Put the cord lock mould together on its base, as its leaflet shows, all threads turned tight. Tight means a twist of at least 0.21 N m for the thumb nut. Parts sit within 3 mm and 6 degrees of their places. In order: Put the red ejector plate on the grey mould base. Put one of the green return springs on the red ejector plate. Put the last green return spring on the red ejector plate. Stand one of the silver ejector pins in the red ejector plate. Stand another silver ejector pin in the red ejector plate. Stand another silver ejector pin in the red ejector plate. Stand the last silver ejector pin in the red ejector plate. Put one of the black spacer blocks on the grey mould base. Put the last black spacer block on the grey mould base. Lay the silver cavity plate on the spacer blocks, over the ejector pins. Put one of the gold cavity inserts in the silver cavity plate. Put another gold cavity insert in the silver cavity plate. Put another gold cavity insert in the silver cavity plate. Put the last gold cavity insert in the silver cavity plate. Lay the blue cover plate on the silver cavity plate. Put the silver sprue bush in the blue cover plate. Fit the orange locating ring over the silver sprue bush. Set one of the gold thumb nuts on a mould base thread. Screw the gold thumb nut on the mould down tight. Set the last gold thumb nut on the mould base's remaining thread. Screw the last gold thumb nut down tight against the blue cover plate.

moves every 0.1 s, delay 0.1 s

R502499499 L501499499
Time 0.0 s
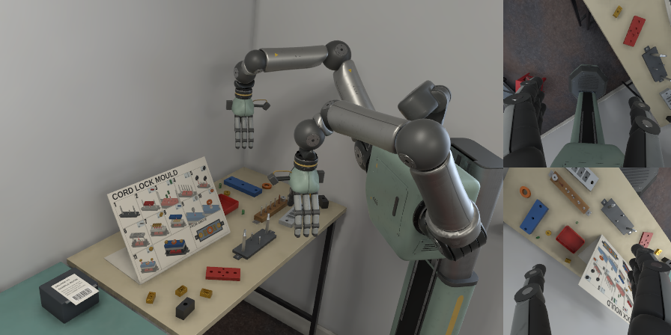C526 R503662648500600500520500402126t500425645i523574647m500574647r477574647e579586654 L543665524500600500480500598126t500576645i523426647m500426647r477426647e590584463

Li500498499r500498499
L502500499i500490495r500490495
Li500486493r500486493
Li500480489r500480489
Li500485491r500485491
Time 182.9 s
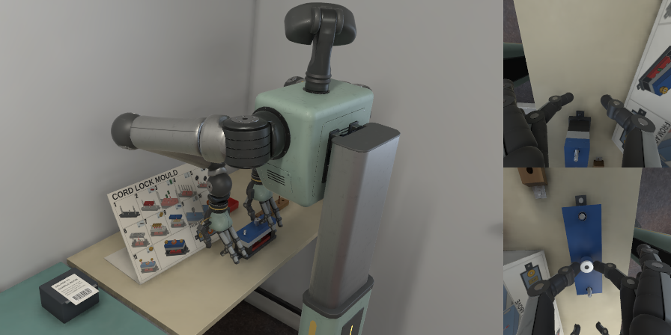C526 R522724612503600498580497440016t500482644i523581644m500516646r477586642e552624672 L488729572499600500420499560042t500530645i523398629m500471647r477400631e429623546

R501503499
R500504500
R500504500
R501504499
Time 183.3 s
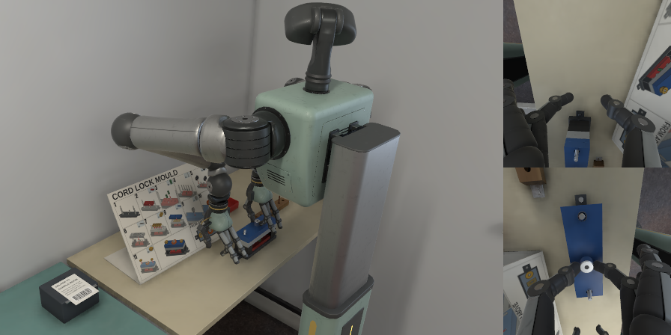C526 R522726612503600498580496440016t500482644i523581644m500516646r477586642e552625672 L488729572499600500420499560042t500530645i523398629m500471647r477400631e429623546

R501502499
R501499499
hold
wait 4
R501499500t500510496i500499500m500484493r500502499
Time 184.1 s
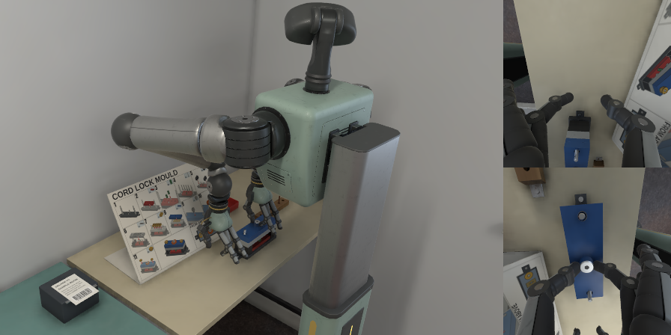C526 R522727612502600498580497440016t500482644i523581644m500515646r477586642e552625672 L488729572499600500420499560042t500530645i523398629m500471647r477400631e429623546

Rt500504499m500493498r500501499
Rt500499500i500501500m500500501r500501500
R501499499500500499500i500501500m500501500
Rt500499500r500499501
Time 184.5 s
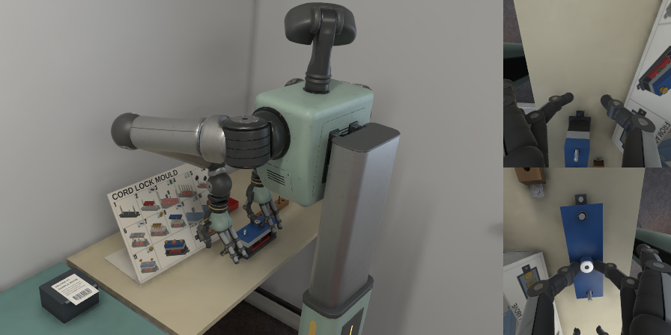C526 R522726612503600497580496440019t500480645i523581644m500517647r477588641e552625672 L488729572499600500420499560042t500530645i523398629m500471647r477400631e429623546

Rm500501499r500499501
Rt500498500i500501499m500502500r500501500
R501498499t500495500m500505500
R501492499m500504500
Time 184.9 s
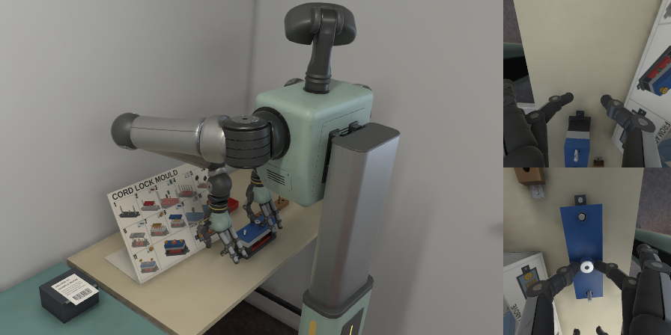C526 R522726612504600497580496440024t500478645i523581644m500519647r477586642e552625672 L488729572499600500420499560042t500530645i523398629m500471647r477400631e429623546

R500484500t500499500i500507496m500502500r500505496
R500474503t500497500i500513492m500503500r500510493e501477505
R501468508t500494500i500513491m500506500r500512491e503464507
R502476520500502500500t500490500i500513491m500510500r500511492e517469511
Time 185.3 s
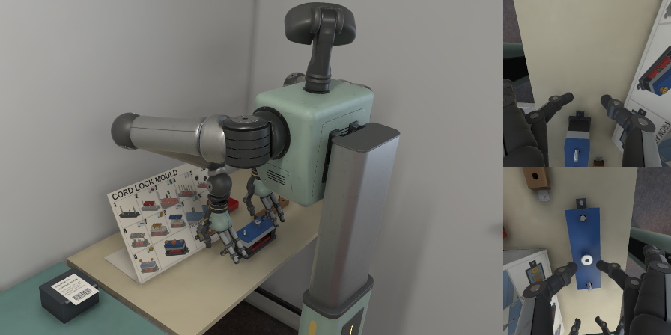C526 R522716614503600497580496440032t500474645i523592637m500524647r477595636e552615673 L488729572499600500420499560042t500530645i523398629m500471647r477400631e429623546

R504491533500503500500t500488500i500510493m500511500r500507494e533483514
R506503546500504500500t500491500i500507495
R507510555500505501500t500495500m500505500r500502498
R508513559501505501500
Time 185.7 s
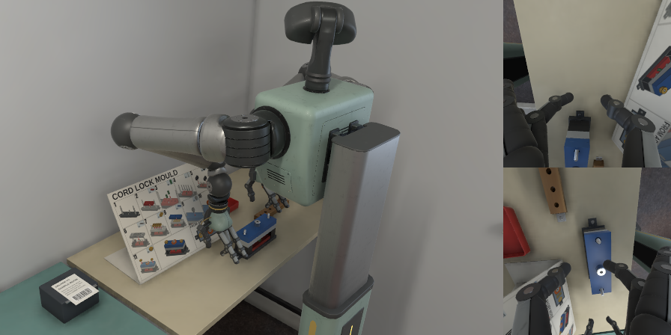C526 R525716632503600497576496435052t500464645i523601630m500534647r477601630e570611679 L488729572499600500420499560042t500530645i523398629m500471647r477400631e429623546

R507512560501505501500i500501499r500501499
R506512561501506500500
R506513559501506500500
R506513560501505501500
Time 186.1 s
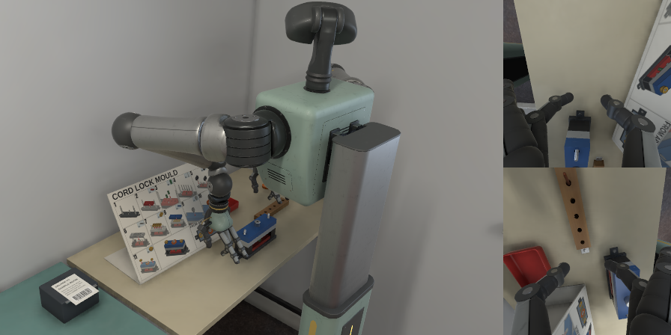C526 R528721656502600498571497430053t500464645i523602630m500535647r477602629e584611680 L488729572499600500420499560042t500530645i523398629m500471647r477400631e429623546

R507512560501505501500
R507512560501506501500
R507513561501506501500
R506512560502505501500
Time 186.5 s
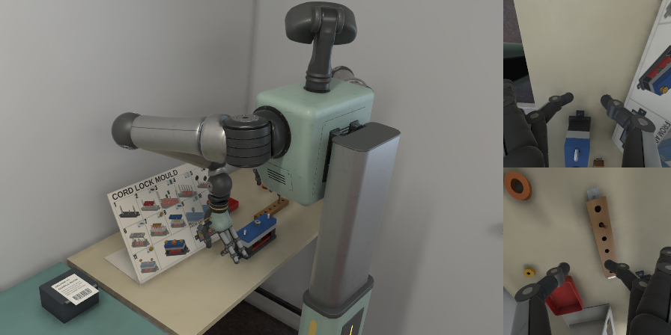C526 R532727683501600498565498424054t500464645i523602629m500535647r477602629e592613679 L488729572499600500420499560042t500530645i523398629m500471647r477400631e429623546

R506512560502505500500
R506512560501505500500
R505511558501505501500
R505511549502505501500
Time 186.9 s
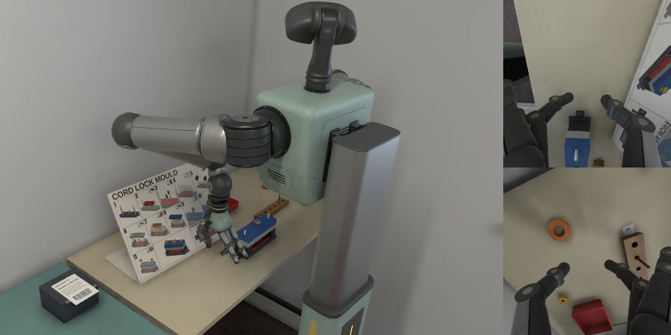C526 R535733710501600498560498420054t500464645i523602629m500535647r477602629e588616679 L488729572499600500420499560042t500530645i523398629m500471647r477400631e429623546

R504511536502504500500
R503511519
R501511507
R501508502
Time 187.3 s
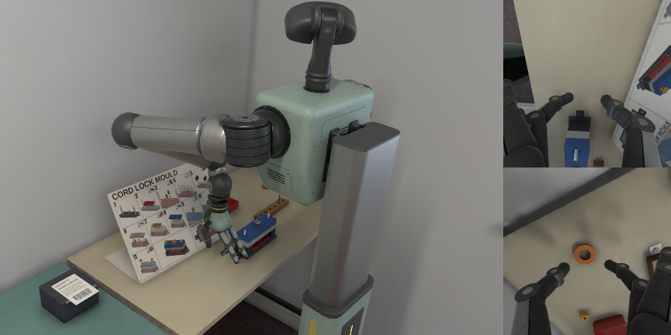C526 R537739724500600499556499417054t500464645i523602629m500535647r477602629e578623678 L488729572499600500420499560042t500530645i523398629m500471647r477400631e429623546

R500505500
R500501499
hold
hold
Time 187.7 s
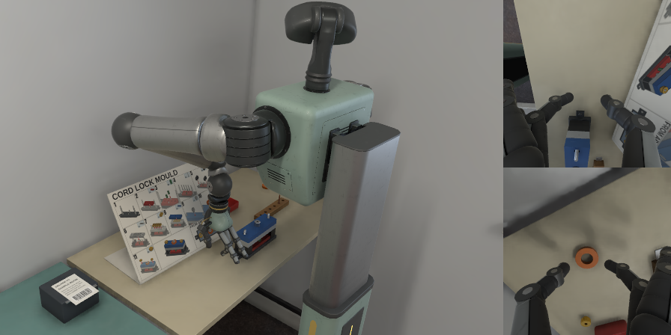C526 R537741724500600500556500417054t500464645i523602629m500535647r477602629e577624678 L488729572499600500420499560042t500530645i523398629m500471647r477400631e429623546

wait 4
R500498498
hold
R500498498
hold
hold
R500506498500501501500
R500514497t500502500m500498500
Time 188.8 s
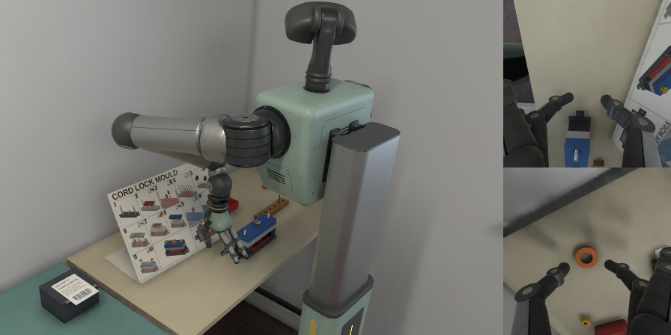C526 R537742724500600500555500417054t500464645i523602629m500535647r477602629e577625678 L488729572499600500420499560042t500530645i523398629m500471647r477400631e429623546

R500516497t500505500m500495500
R500512498
R501506498t500505500m500495500
Rt500505500m500494500
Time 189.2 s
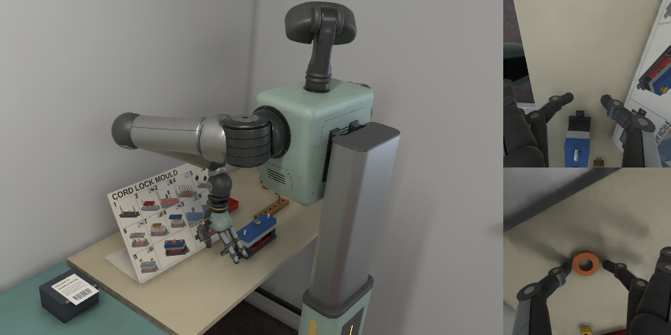C526 R537748724500600500555500417045t500468645i523602629m500530647r477602629e575629676 L488729572499600500420499560042t500530645i523398629m500471647r477400631e429623546

Rt500505500
Rt500501500m500498500
Rt500504499i500498502m500493498r500498502
Rt500505499i500494505m500491498r500494505
R500497499t500506499m500490498
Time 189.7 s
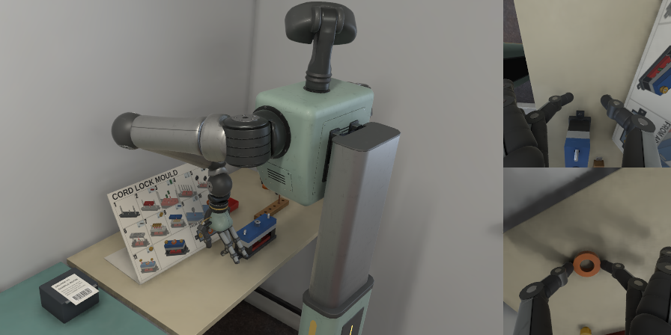C526 R537748724499600500555500417040t500470645i523602630m500527647r477602629e575629676 L488729572499600500420499560042t500530645i523398629m500471647r477400631e429623546

R500490499i500494505r500494505
R500481497t500506499i500494505m500492498r500494505
R500471490i500494505r500493505e513476507
R499466481i500496503r500493505e519474507
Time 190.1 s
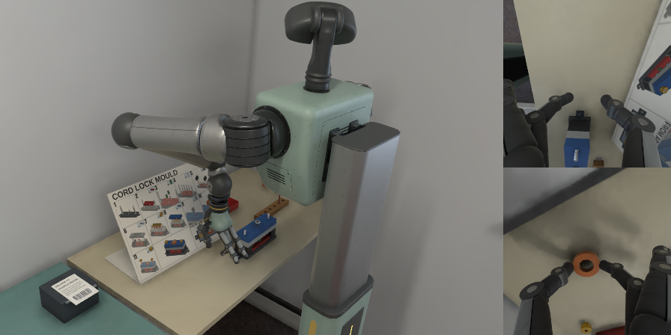C526 R537743723499600500555500417038t500470645i523594636m500526647r477595636e579623678 L488729572499600500420499560042t500530645i523398629m500471647r477400631e429623546

R497471469e522479504
R496480456r500495503
R496484445
R494485439
